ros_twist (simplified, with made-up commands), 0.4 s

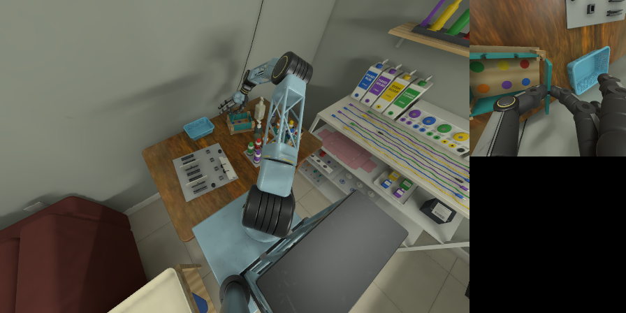R 792 -355 158, 15 43 -89, 32 83 45, 0, tips 0 -11 174, 30 99 175, 0 10 177, -30 99 175. Camera 0 162 948, 47 -32 -82, -56 -83 0

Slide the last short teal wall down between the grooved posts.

twist: {linear: {x: 0.002, y: -0.003, z: -0.010}, angular: {x: 0.00, y: 0.00, z: 0.00}}
gripper: {position: 0.000}
thumb: {thumb_x: 0.000, thumb_y: 0.000, thumb_z: 0.000}
index: {index_x: 0.000, index_y: 0.000, index_z: 0.000}
middle: {middle_x: 0.000, middle_y: 0.000, middle_z: 0.000}
ring: {ring_x: 0.000, ring_y: 0.000, ring_z: 0.000}
